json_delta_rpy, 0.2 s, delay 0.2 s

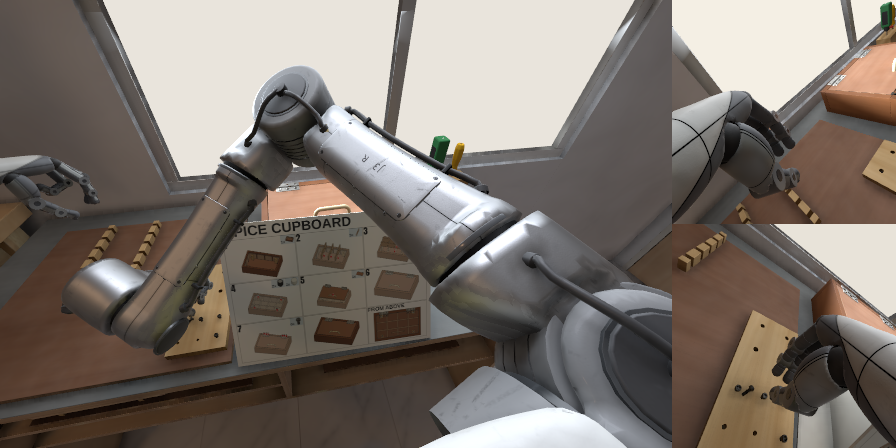R 551 68 85, 0 -1 -100, 84 -54 0, 12, tips 16 37 134, 25 65 135, 7 64 135, -11 44 71. L 763 195 261, 0 -29 -96, -66 71 -22, 24, tips 15 -30 134, 26 -70 135, 6 -70 136, -11 -44 71. Base. Head -30 41. Camera 129 -40 590, 65 -38 -66, -50 -87 0

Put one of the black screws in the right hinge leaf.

{"right": {"position": {"x": -0.2, "y": -0.2, "z": -2.1}, "grip": 0.12}}
